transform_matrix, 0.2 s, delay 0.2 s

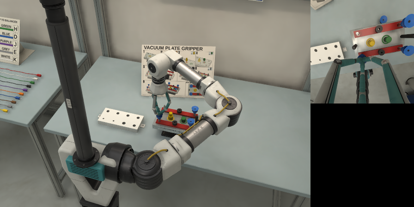R 501 -96 159, 0 0 -100, -66 -75 0, 0, tips 0 -3 199, 4 2 199, -3 3 199. Base. Camera -538 -441 1246, 69 24 -68, 31 -95 -2
matrix: 0.754 -0.657 0.001 0.501 -0.657 -0.754 -0.002 -0.096 0.003 0.001 -1.000 0.159; gripper: 0.000; thumb: 0.000 -0.003 0.199; index: 0.004 0.002 0.199; middle: -0.003 0.003 0.199
base: 0.000 0.000 0.000

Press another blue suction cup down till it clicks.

matrix: 0.753 -0.658 0.000 0.502 -0.658 -0.753 -0.005 -0.097 0.003 0.004 -1.000 0.163; gripper: 0.013; thumb: 0.000 0.001 0.194; index: -0.006 -0.003 0.191; middle: 0.007 -0.004 0.191
